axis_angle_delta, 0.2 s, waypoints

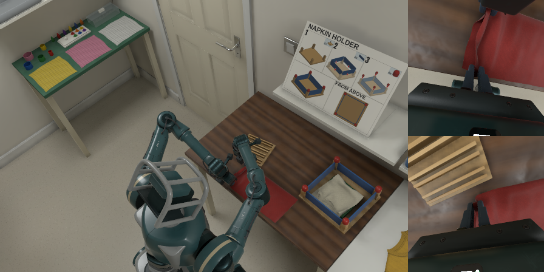R 527 105 791, 9 -3 -100, 3 -100 4, 10. L 403 100 791, 29 -3 -96, 2 -100 4, 10. Base. Camera -168 -658 2369, 33 53 -78, 73 -67 -14

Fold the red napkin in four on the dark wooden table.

right position: 0.0 0.4 -0.6; rotation: -0.97 0.24 0.00 0.6; gripper: 2.1
left position: 0.0 0.4 -0.6; rotation: -0.40 0.92 0.00 1.6; gripper: 2.5
base: 0.0 0.0 0.0
